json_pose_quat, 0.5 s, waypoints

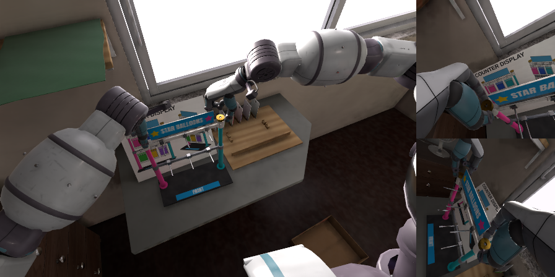R 655 153 340, 1 -1 -100, 55 83 0, 13, tips 21 33 154, 23 81 155, 8 54 91. L 617 432 340, 0 0 -100, -92 -39 0, 12, tips 21 -34 153, 23 -78 155, 9 -54 86. Base. Camera 132 279 865, 63 -9 -77, -21 -98 -5
{"right": {"position": [0.655, 0.153, 0.340], "rotation": [0.004, 0.290, 0.957, -0.002], "gripper": 0.013, "thumb": [0.021, 0.033, 0.154], "index": [0.023, 0.081, 0.155], "middle": [0.008, 0.054, 0.091]}, "left": {"position": [0.617, 0.432, 0.340], "rotation": [0.002, 0.834, -0.552, 0.000], "gripper": 0.012, "thumb": [0.021, -0.034, 0.153], "index": [0.023, -0.078, 0.155], "middle": [0.009, -0.054, 0.086]}, "base": [0.000, 0.000, 0.000]}

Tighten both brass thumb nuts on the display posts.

{"right": {"position": [0.655, 0.151, 0.339], "rotation": [0.000, 0.498, 0.867, -0.003], "gripper": 0.000, "thumb": [0.022, 0.050, 0.150], "index": [0.025, 0.068, 0.151], "middle": [0.008, 0.054, 0.089]}, "left": {"rotation": [0.002, 0.833, -0.553, 0.000], "gripper": 0.000, "thumb": [0.023, -0.050, 0.149], "index": [0.025, -0.065, 0.151], "middle": [0.009, -0.055, 0.080]}}
